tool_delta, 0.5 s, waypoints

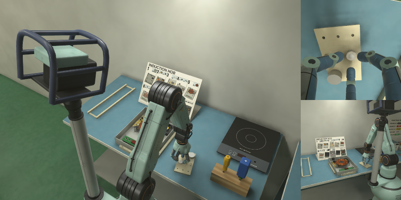R 120 1152 855, 0 100 0, -57 0 82, 30, tips 0 -23 147, 19 11 146, -20 11 146. Base. Camera 1201, -3 64 77, 100 4 0

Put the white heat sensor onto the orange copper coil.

R500500521500500500498t500502500i499499500m502499500
